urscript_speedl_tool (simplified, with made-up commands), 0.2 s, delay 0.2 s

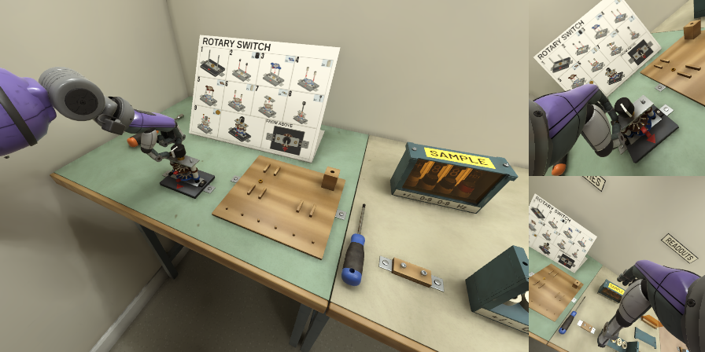R 189 -31 170, 0 100 0, 42 0 91, 96, tips 15 -12 123, 21 106 124, 4 106 125, -13 107 122. L -228 330 440, 4 100 5, -56 6 -83, 0, tips 17 -35 106, 19 -56 108, 7 -44 66, -10 -41 59. Base. Head 25 42. Camera 394, 0 67 74, 100 0 0

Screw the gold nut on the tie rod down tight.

right: speedl(in_tool([0.000, 0.000, 0.000, 0.00, 0.00, 0.00]), a=5)
right: rq_move(0)
right: set_thumb([0.000, 0.000, 0.000])
right: set_index([0.000, 0.000, 0.000])
right: set_middle([0.000, 0.000, 0.000])
right: set_ring([0.000, 0.000, 0.000])
left: speedl(in_tool([0.002, -0.001, 0.000, 0.01, 0.03, 0.45]), a=5)
left: rq_move(255)
left: set_thumb([0.001, -0.007, -0.010])
left: set_index([0.001, 0.005, -0.005])
left: set_middle([0.000, 0.000, 0.000])
left: set_ring([-0.005, -0.005, -0.005])
set_base([0.000, 0.000, 0.00])
set_head([0.00, 0.00])
